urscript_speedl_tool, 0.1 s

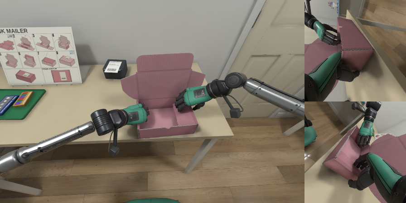R 159 448 361, -3 96 29, -100 -2 -5, 50, tips 15 14 124, 21 80 125, 4 80 125, -12 80 122, -27 82 110. L -63 487 346, -10 75 65, -99 1 -16, 5, tips 15 -40 124, 21 -58 125, 4 -62 124, -13 -65 121, -28 -61 109. Base. Head -2 41. Camera 1290, 0 74 67, 100 0 0

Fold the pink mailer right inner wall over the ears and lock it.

speedl(in_tool([-0.004, 0.007, 0.052, 0.02, -0.11, -0.03]), a=5) # right
rq_move(132) # right
set_thumb([0.000, 0.024, 0.000]) # right
set_index([0.000, 0.000, 0.000]) # right
set_middle([0.000, -0.024, 0.000]) # right
set_ring([0.000, -0.025, 0.000]) # right
set_little([0.000, 0.000, 0.000]) # right
speedl(in_tool([0.000, 0.000, 0.000, 0.00, 0.00, 0.00]), a=5) # left
rq_move(255) # left
set_thumb([0.000, 0.000, 0.000]) # left
set_index([0.000, 0.000, 0.000]) # left
set_middle([0.000, 0.000, 0.000]) # left
set_ring([0.000, 0.000, 0.000]) # left
set_little([0.000, 0.000, 0.000]) # left
set_base([0.000, 0.000, 0.00])
set_head([0.00, 0.00])
